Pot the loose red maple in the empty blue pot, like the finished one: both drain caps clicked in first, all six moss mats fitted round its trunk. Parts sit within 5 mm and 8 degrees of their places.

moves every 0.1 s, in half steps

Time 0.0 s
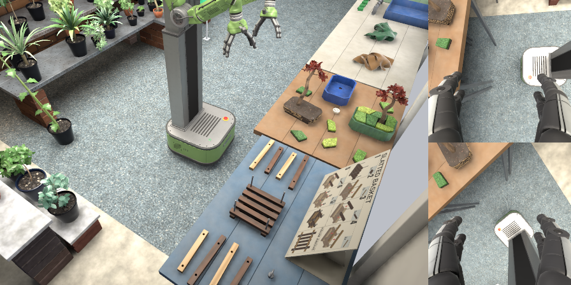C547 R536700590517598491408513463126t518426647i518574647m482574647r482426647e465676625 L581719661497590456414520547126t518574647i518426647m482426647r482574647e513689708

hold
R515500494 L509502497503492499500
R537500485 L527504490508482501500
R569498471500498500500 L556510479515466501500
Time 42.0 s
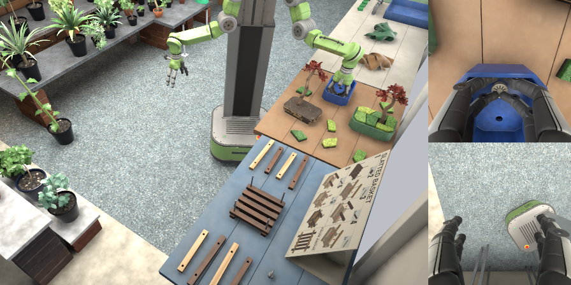C547 R450783642500600500553500585126t518426647i518574647m482574647r482426647e522695652 L667752566501600500415501552006t518512645i518490645m482491644r482508644e622693630

L497530503t500501501m500493503r500507503
L497516503m500492504r500507504
L497492501t500504501i500495501m500487505r500512505
L500460500t500509500i500490500m500480504r500521505
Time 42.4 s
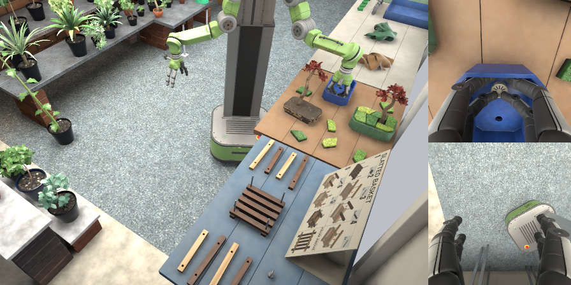C547 R450784642500600500553500585126t518426647i518574647m482574647r482426647e522695652 L666752567501600500415501552013t518515647i518486646m482488645r482512645e622693630

L502434501m500480503r500520503
L499434502m500494500r500506500e504492493
L496454505m500502499r500498499
L499478504m500505498
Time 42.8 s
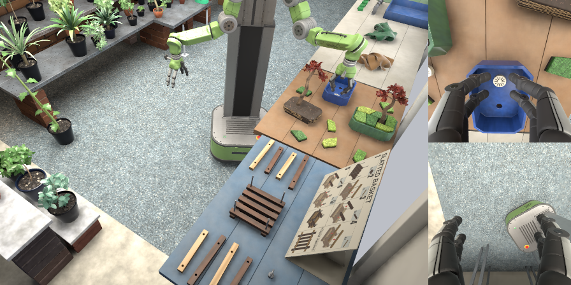C547 R451783642500600500553500585126t518426647i518574647m482574647r482426647e523696652 L666740567501600500415501552029t518523646i518477646m482473648r482526648e623691629

L500492500m500504499r500497499
Lr500498499
Lm500501500
L504496501t500503500i500497500m500497500r500502500
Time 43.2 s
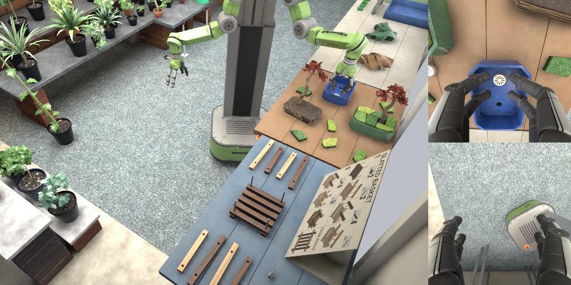C547 R450783642500600500553500585126t518426647i518574647m482574647r482426647e523696652 L666739566500600500415500552030t518523646i518477646m482477647r482523647e623691629

L515482492500498500500
L534464480
L556440464500498500500
L575424453500498500500r500501500
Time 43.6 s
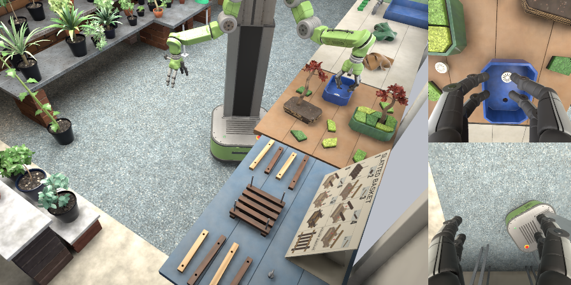C547 R450783642500600500553500585126t518426647i518574647m482574647r482426647e523696652 L671734563500600500414500551035t518526647i518474646m482474647r482525647e628687623

L583414448500498500500
L585412448500496500500
L583412448
Re500498500 L582412450e570426435
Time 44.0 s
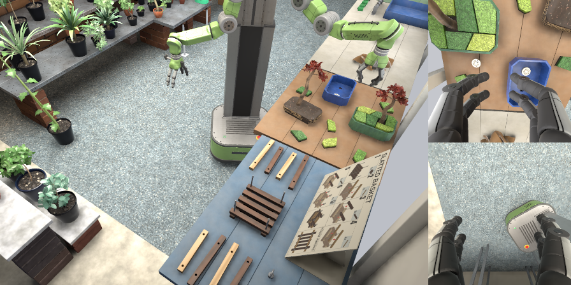C547 R451783642500600500553500585126t518426647i518574647m482574647r482426647e523696652 L691715551500600501413499549035t518526646i518474646m482474647r482526647e643672608

L578414450498498499500e567422440
Re500498500 L572420455499496497500e560422446
L554440465
L534460480
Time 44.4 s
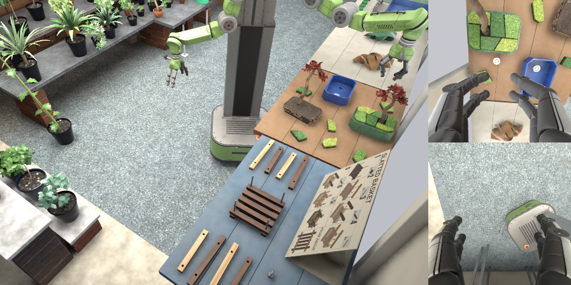C547 R451783642500600500553500585126t518426647i518574647m482574647r482426647e522695652 L706699541500600501412500548036t518526646i518474646m482474647r482526647e656657596

L513480492
hold
hold
hold
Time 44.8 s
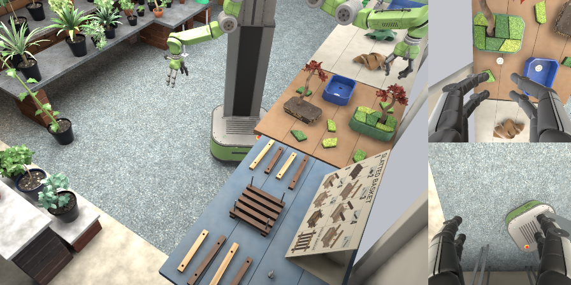C547 R451783642500600500553500585126t518426647i518574647m482574647r482426647e522695652 L708697540500600500412500548036t518526646i518474646m482474647r482526647e657654595

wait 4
L497498503
hold
hold
hold
R499502502 L497500501
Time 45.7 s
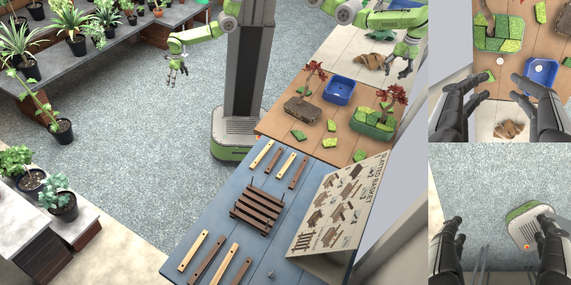C547 R451783642500600500553500585126t518426647i518574647m482574647r482426647e523695652 L708697540500600500412500548036t518526646i518474646m482474647r482526647e657654595

R499510502e500512500 L497508501e501510498
R499524502e500524500 L497520501e501522498
R497536501e500536500 L497532503e500536500
R497544501e500544500 L497540501e500544500
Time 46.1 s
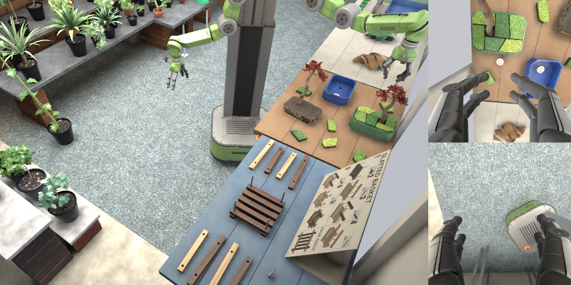C547 R451789642500600500553500585126t518426647i518574647m482574647r482426647e522700652 L708703540500600500412500548036t518526646i518474646m482474647r482526647e657659595

R497552501e500550500 L497552501e500552500
R497560501e498552499 L499558502e500554500
R497558501e498550499 L499556504e500554500
R500550500e500548500 L499546504e500548500
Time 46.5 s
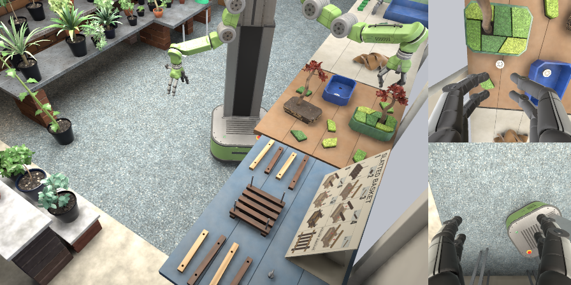C547 R450801642500600500553500585126t518426647i518574647m482574647r482426647e522710652 L708715540500600500412500548036t518526646i518474646m482474647r482526647e657670595

R499544502e502546501 L497542503e500544500
R499544502e502546501 L497542503e500544500
R499548502e500546500 L497546501e501548498
R499548502e500546500 L499544502e503548499
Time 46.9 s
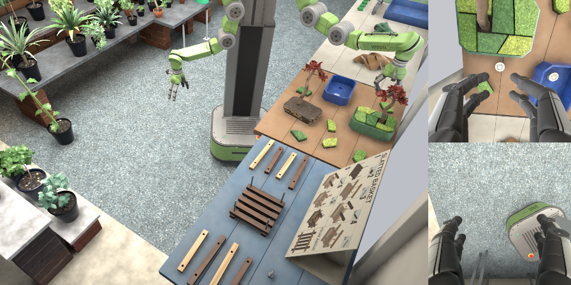C547 R451811642500600500553500585126t518426647i518574647m482574647r482426647e522720652 L708725540500600500412500548036t518526646i518474646m482474647r482526647e657680595

R499544502e500546500 L499542502e503544499
R497544501e500546500 L499542502e500544500
R497546501e500546500 L497544503e500546500
R500548500e500546500 L497544503e500546500
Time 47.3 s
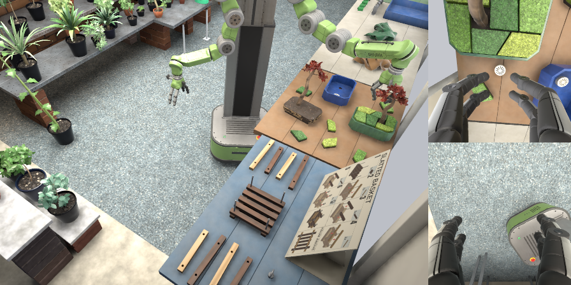C547 R451819642500600500553500585126t518426647i518574647m482574647r482426647e522730652 L708733540500600500412500548036t518526646i518474646m482474647r482526647e657689595

R500544500e500544500 L497542501e501544498
R499542502e500544500 L497540501e501542498
R499538502e502544501 L499534502e503540499
R497530501e504542501 L499526502e503536499
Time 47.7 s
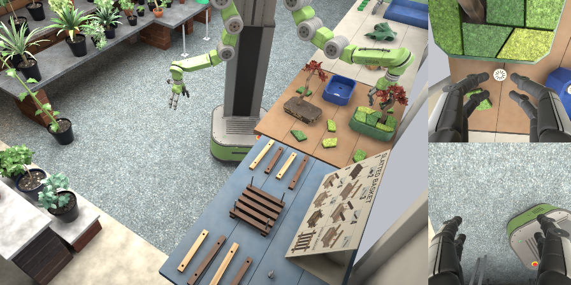C547 R451829642500600500553500585126t518426647i518574647m482574647r482426647e522739652 L708743540500600500412500548036t518526646i518474646m482474647r482526647e657698595

R497520501e502528501 L499516502e503524499
R499508502
hold
hold
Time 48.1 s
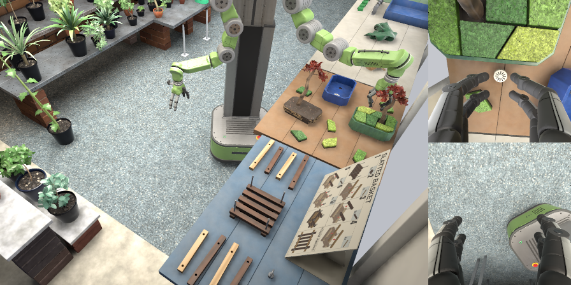C547 R451830642500600500553500585126t518426647i518574647m482574647r482426647e523742652 L708744540501600500412500548036t518526646i518474646m482474647r482526647e657701595

hold
hold
L497498501499500502500
L497500501
hold
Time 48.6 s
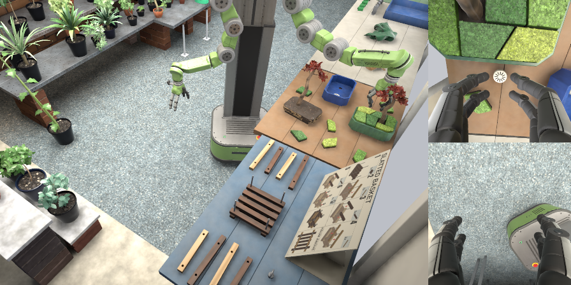C547 R451830642500600500553500585126t518426647i518574647m482574647r482426647e523742652 L708745540500600500412500548036t518526646i518474646m482474647r482526647e657701595

hold
hold
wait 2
L497512501
L497528503
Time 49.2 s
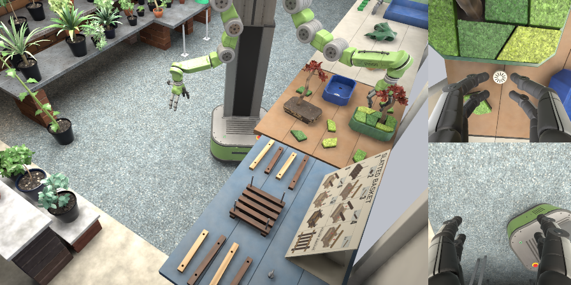C547 R451830642500600500553500585126t518426647i518574647m482574647r482426647e523742652 L708746540499600500412500548036t518526646i518474646m482474647r482526647e657702595

L497540503
L497542503
L497540503
L497532503
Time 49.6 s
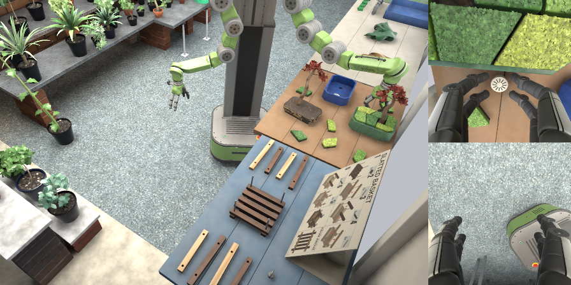C547 R451830642500600500553500585126t518426647i518574647m482574647r482426647e523742652 L707755540499600500412500548036t518526646i518474646m482474647r482526647e656706596

L497518501
hold
hold
Lt500497500i500502500m500503500r500497500
Lt500495500i500504500m500505500r500495500
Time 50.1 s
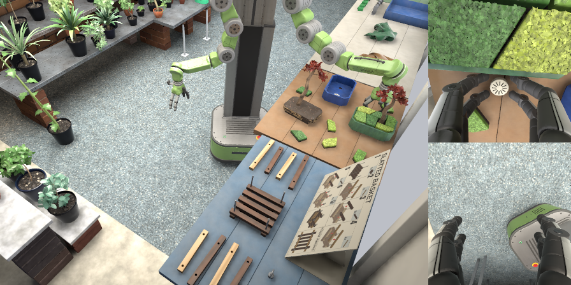C547 R451830642500600500553500585126t518426647i518574647m482574647r482426647e523742652 L707757540500600500412500548033t518524646i518475646m482475647r482525647e656707596

Lm500505500r500495500
Lt500495500i500504500m500505500r500495500
Lt500495500i500504500m500505500r500495500
Lt500495500i500504500m500505500r500495500
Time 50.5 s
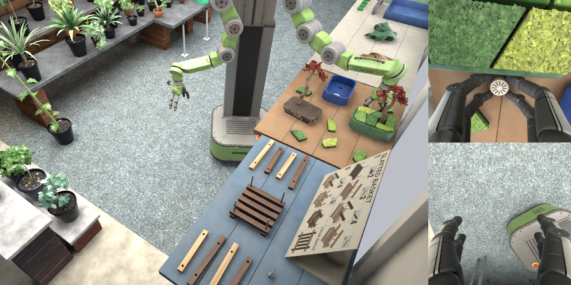C547 R451830642500600500553500585126t518426647i518574647m482574647r482426647e523742652 L707757540500600500412500548022t518517646i518480646m482481647r482519647e656707596

Lt500495500i500504500m500505500r500495500
Lt500495500i500504500m500505500r500495500
Lt500495500i500504500m500505500r500494500
Lt500501500i500504500m500501500r500494500
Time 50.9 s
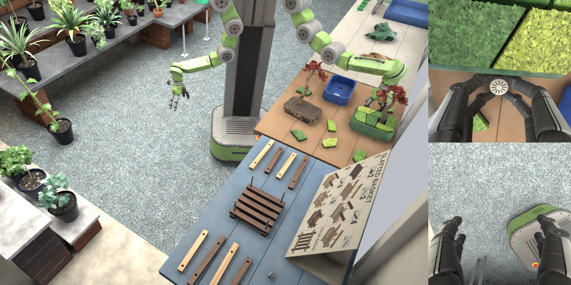C547 R451830642500600500553500585126t518426647i518574647m482574647r482426647e523742652 L707757540500600500412500548012t519512647i518484646m482485647r482514647e656707596

Lt500501500i500504500r500499499
Lt500498499i500501499m500504498r500496498
Lt500493498i500505498m500510497r500492497
Lt500490496i500510496m500514495r500486495
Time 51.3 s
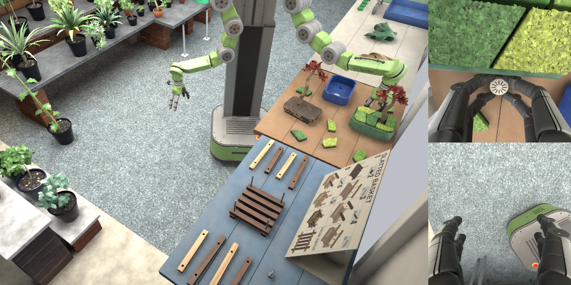C547 R451830642500600500553500585126t518426647i518574647m482574647r482426647e523742652 L707757540500600500412500548010t519511646i518485646m482486647r482512647e656707596

L499494502t500490496i500512495m500515494r500486494
L499478504
L499460504t499495498i500507497m500508497r500492497
L504436508498496499500
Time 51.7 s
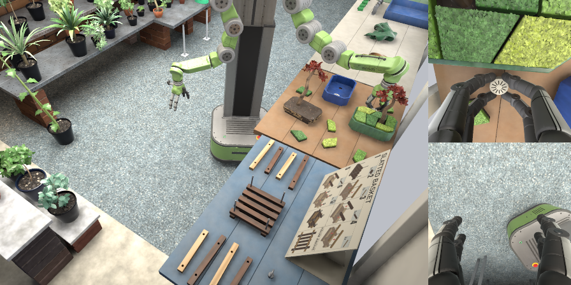C547 R451830642500600500553500585126t518426647i518574647m482574647r482426647e523742652 L707751540500600500412500548008t519510646i518486646m482487646r482511646e656705596

L510418514498492499500
L520408515500492500500i500508497m500510496
L527408509t499493498i500510497m500511496r500490496
L525428502t499494498i500508497m500509496r500491496
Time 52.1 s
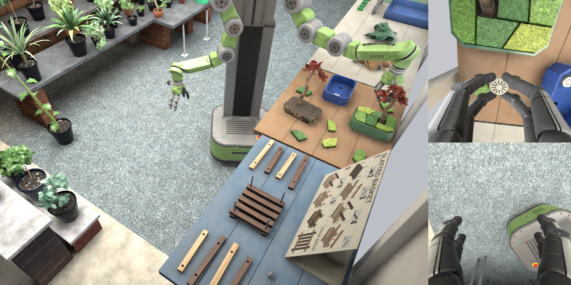C547 R451830642500600500553500585126t518426647i518574647m482574647r482426647e523742652 L712733542500600499410500544008t519510646i518486646m482487646r482511646e660695596

Re500502500 L516456497t499495498i500507498m500509497r500492497e513448494
L507480498500502500500
hold
hold
hold
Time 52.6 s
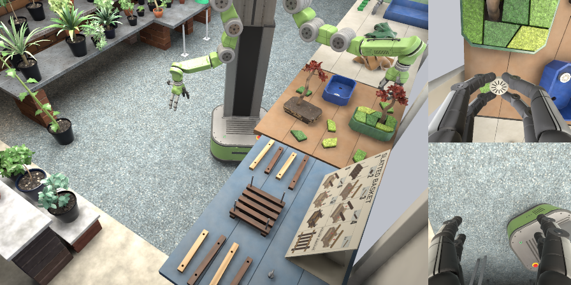C547 R451830642500600500553500585126t518426647i518574647m482574647r482426647e523743652 L714730542500600499410500545009t519511646i518486646m482487647r482511646e662688595

B497499500
B489497500
B477494499
L497492509 B465490499
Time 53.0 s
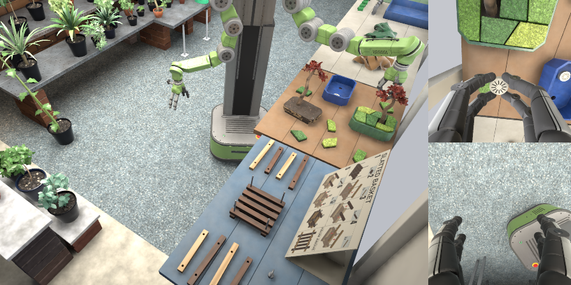C547 R450830646499600500553500585126t518426647i518574647m482574647r482426647e522743656 L713731545500600500410500545009t519511646i518486646m482487647r482511646e660688599

B454487499
B445485499
B439484498
B436482498
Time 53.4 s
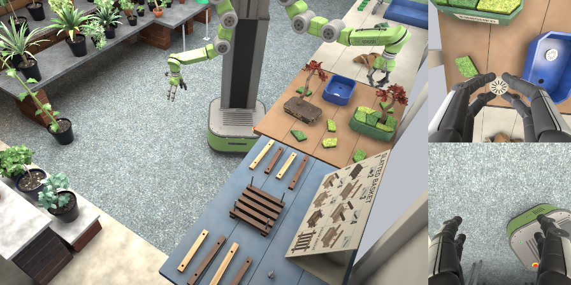C547 R444830669500600500554500584126t518426647i518574647m482574647r482426647e516743678 L707729568500600499411500545009t519511646i518486646m482487647r482511646e655688621

L498500499 B436482498
B437483498
Li501508497r501493497 B442484498
B448485499
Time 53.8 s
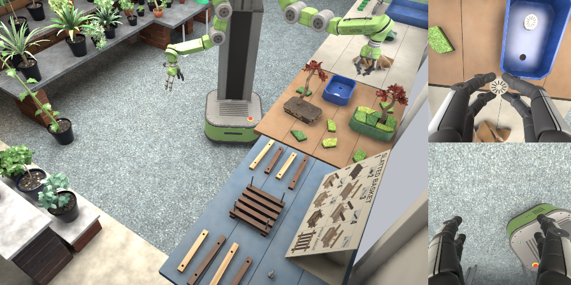C547 R438830696500600500554500584126t518426647i518574647m482574647r482426647e510743705 L700729593500600499411500545009t519511646i518486646m482487647r482511646e648688647

B457488499
B467491499
B479494499
B491498500
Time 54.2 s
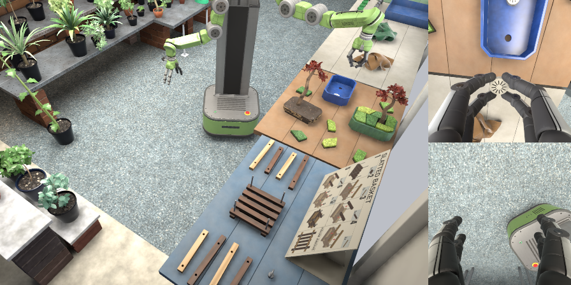C547 R434830712500600499554501584126t518426647i518574647m482574647r482426647e506743720 L696729608500600499411500546009t519511646i518486646m482487647r482511646e644688661

hold
hold
hold
hold
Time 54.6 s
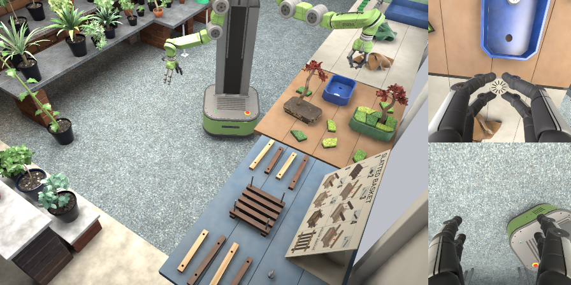C547 R434830711500600500554500584126t518426647i518574647m482574647r482426647e506743720 L696730607500600499411500546009t519511646i518486646m482487647r482511646e645688661

hold
hold
hold
hold
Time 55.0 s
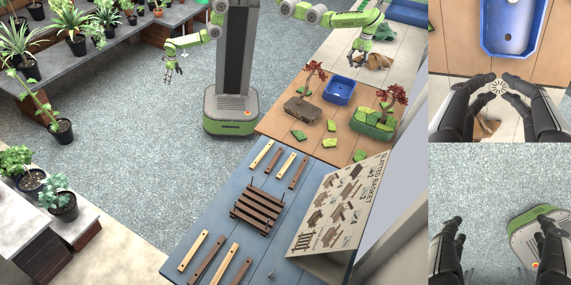C547 R434830712500600500554500584126t518426647i518574647m482574647r482426647e506743720 L696729608500600499411500546009t519511646i518486646m482487647r482511646e645688662

hold
hold
L488500492500502500500
L477504475500506500500
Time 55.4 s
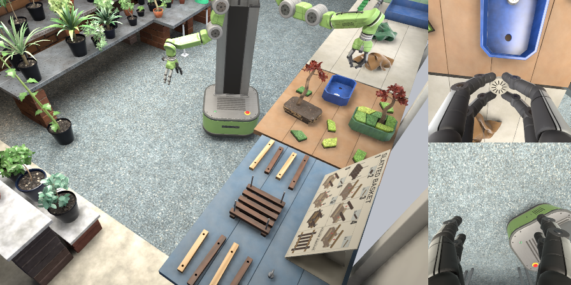C547 R434830712500600500554500584126t518426647i518574647m482574647r482426647e506743720 L695730607500600499411500546009t519511646i518486646m482487647r482511646e644688661

L459514452500508500500
L445522437501508498500
L441528438501506498500
L448526447500504500500
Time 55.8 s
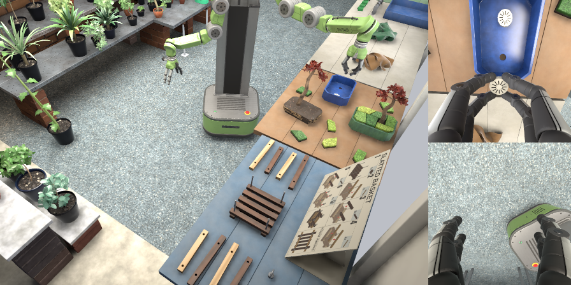C547 R434830711500600500554500584126t518426647i518574647m482574647r482426647e506743720 L686735595500600500414500551009t519511646i518486646m482487647r482511646e639688655

L463520464
L477512480498502499500i501508497m501509497r501493498
L488504492t499494498i501508497m501509497r501493498
Li501508497m501509497r501493498
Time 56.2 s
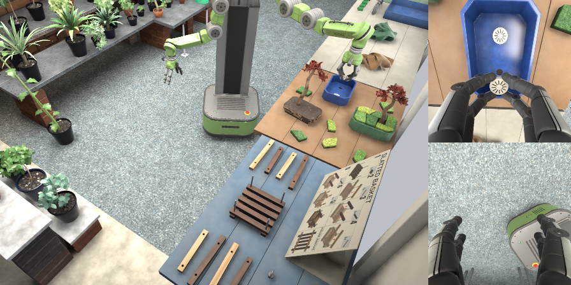C547 R434830712500600500554500584126t518426647i518574647m482574647r482426647e506743720 L680738589500600500415500552008t519511646i518486646m482487647r482511647e637689652

Li501508497m501509497r501492497
Lt499494497i501508497m501509497r501492497
Li501508497m501509496r501492497
Li501508497m501509496r501492497
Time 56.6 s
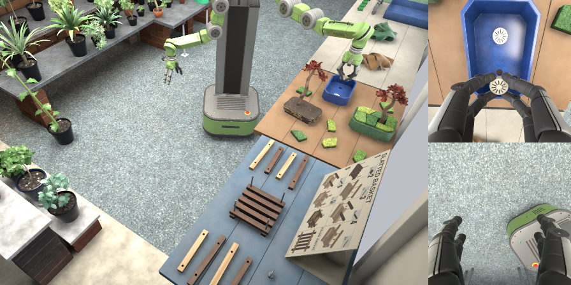C547 R434830711500600500554500584126t518426647i518574647m482574647r482426647e506743720 L680738589500600500414500552008t519511646i518486646m482487647r482511647e637689652

Li501508497m501509497r501492497
Li501508497m501508497r501492497
Li501508497m501508497r501492497
Li501508497m501509497r501493497
Li501508497m501509497r501493497
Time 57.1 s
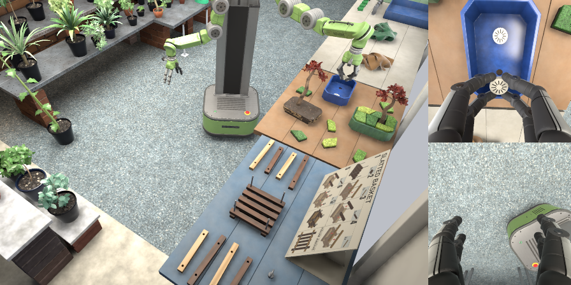C547 R434830712500600500554500584126t518426647i518574647m482574647r482426647e506743720 L680738589500600500414500552008t519511646i518486646m482487647r482511647e637689652

Li501508497m501509497r501493497
Li501508497m502509496r502493497
Li501508497m502509496r502493497
Li502508497m502509496r502493497
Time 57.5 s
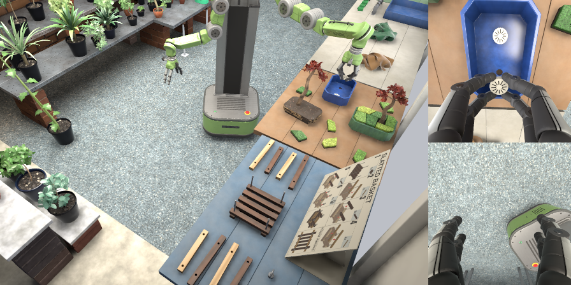C547 R434830712500600500554500584126t518426647i518574647m482574647r482426647e506743720 L680738589500600500414500552008t519511646i518486646m482487647r482511647e637689652

Li502508497m502509497r502493497
L497504503i502508497m502509497r502493497
L497520503i502508497m502509497r502493497
L497538501i502508497m502509497r502493497
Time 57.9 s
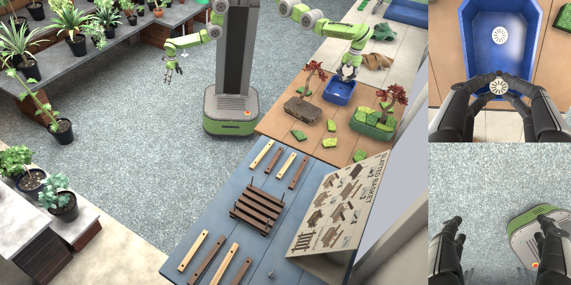C547 R434830712500600500554500584126t518426647i518574647m482574647r482426647e506743720 L680741590500600500414500552008t519511646i518486646m482487647r482511646e637690652

L497550501i502508497m502509496r502493497
L497548501i502508497m502509496r502493497
L497540501i502508497m502509496r502493497
L497528503i502508497m502508497r502493497
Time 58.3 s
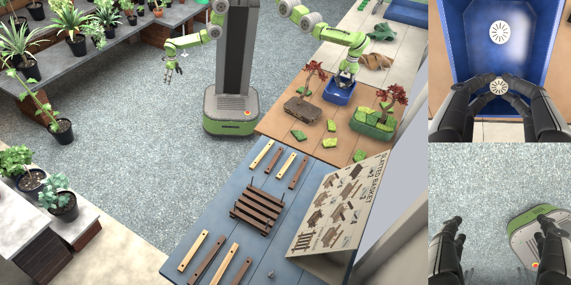C547 R434830711500600500554500584126t518426647i518574647m482574647r482426647e506743720 L680750589500600500414500552008t519511646i518486646m482487646r482511646e636695653

L499520504i502508497m502508497r502493497
L499512502500500500500t499497499i501504499m501504499r501496499
Lt500501500i500501500m500501500r500500501
Li500499500m500499500r500501500
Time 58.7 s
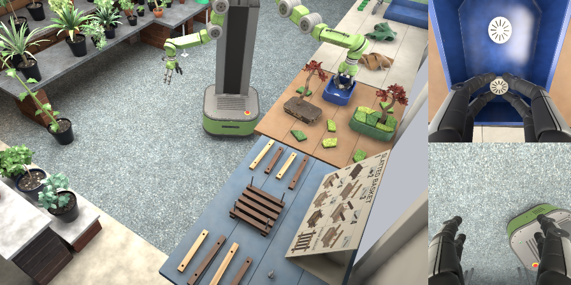C547 R434830712500600500554500584126t518426647i518574647m482574647r482426647e506743720 L680753589500600500415500552010t519512646i518485646m482486647r482512647e636696653

Lt500501500i500498500m500499500r500501500
Lt500502500i500497500m500498500r500502500
Lt500503500i500497500m500497500r500503500
Lt499506500i500495500m500495499r500507499
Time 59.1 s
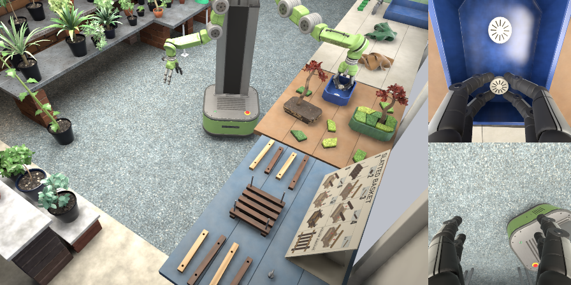C547 R434830712500600500554500584126t518426647i518574647m482574647r482426647e506743720 L680753589500600500414500552016t519515646i518482646m482484647r482515647e636696653

Lt499506500i500495500r500507499
Lt499503500i500498500m500498500r500504500
Li500501500
L497490501t500495500i500504500m500504500r500496500
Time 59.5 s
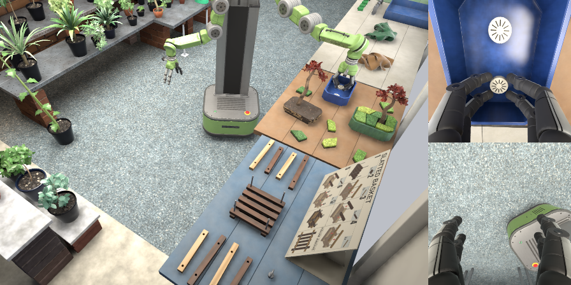C547 R434830712500600500554500584126t518426647i518574647m482574647r482426647e506743720 L680753589500600500414500552024t518519646i518479646m482481646r482520647e636696653

L497476501m500505500r500495500
L493474496i500504500r500495500
L486486485i500504500
L485506482t500497499i500503499m500504499r500496499
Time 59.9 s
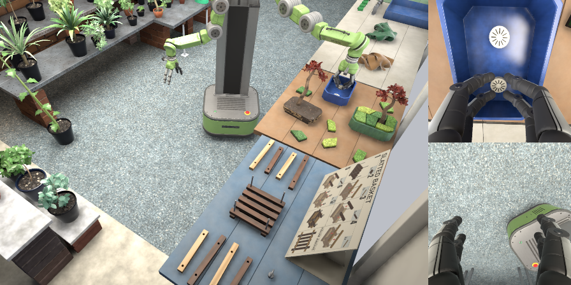C547 R434830712500600500554500584126t518426647i518574647m482574647r482426647e506743720 L679750587500600500414500552014t518514646i518485646m482486646r482514647e636694652

L491520489t500493498i500508498m500509497r500492497
L496526499t500499500i500501500m500501500r500499500
L497530503t500503501i500499501m500497501r500502501
L499522504m500494503r500505503
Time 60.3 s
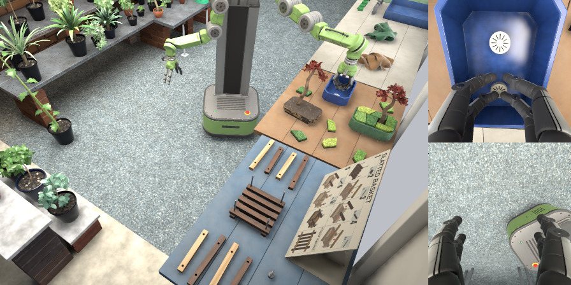C547 R434830712500600500554500584126t518426647i518574647m482574647r482426647e506742720 L678752586501600499414501552010t518513646i518487646m482491644r482509644e636693650

L499504504i500499501m500493504r500506504e499508504
L499476504t500506500i500494500m500486504r500515504e499502502
L501444503t500509500i500491500m500481503r500520503e503486499
L501430503m500487501r500513501
